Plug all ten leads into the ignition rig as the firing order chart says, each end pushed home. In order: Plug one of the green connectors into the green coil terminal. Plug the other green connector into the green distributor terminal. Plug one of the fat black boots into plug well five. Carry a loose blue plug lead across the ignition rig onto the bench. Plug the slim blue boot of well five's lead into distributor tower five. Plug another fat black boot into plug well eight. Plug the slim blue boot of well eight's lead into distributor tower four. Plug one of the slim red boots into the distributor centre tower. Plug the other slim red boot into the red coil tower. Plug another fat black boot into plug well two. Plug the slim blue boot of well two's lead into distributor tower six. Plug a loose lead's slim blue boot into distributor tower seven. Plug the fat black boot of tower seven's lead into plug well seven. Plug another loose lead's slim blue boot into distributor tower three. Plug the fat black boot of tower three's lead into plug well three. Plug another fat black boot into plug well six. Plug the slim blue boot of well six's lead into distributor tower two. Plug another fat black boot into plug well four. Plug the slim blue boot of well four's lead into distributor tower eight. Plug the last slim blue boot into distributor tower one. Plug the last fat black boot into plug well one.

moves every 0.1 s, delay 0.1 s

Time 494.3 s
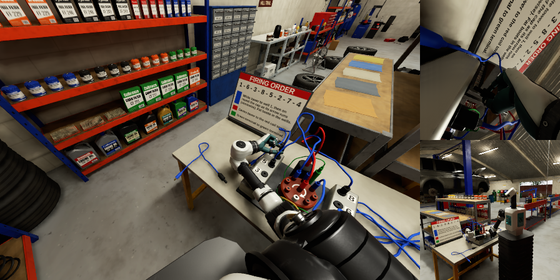C543 R590629371594515468533495594006t519532624i516562625m507545563r490543556l478542551e561624289 E470542

hold
Rt502540479
hold
hold
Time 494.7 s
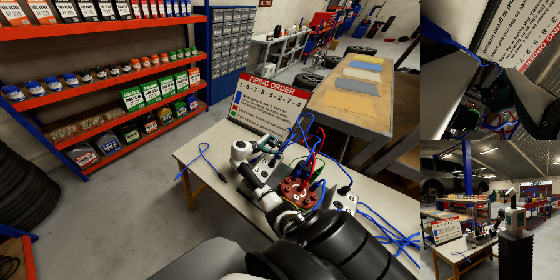C543 R590629371594515468533495594006t521532624i515562625m507545563r490543556l478542551e561624289 E470542

hold
hold
Rt500539479
hold
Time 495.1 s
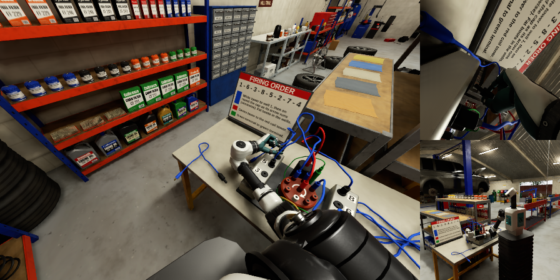C543 R590629371594515468533495594006t520532624i515562625m507545563r490543556l478542551e561624289 E470542

hold
hold
hold
hold
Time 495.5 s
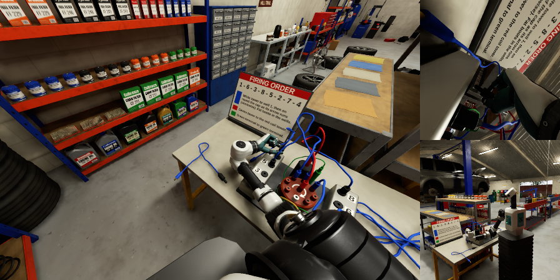C543 R590629371594515468533495594006t519532624i515562625m507545563r490543556l478542551e561624289 E470542

hold
hold
Rt500539479i509457473
hold
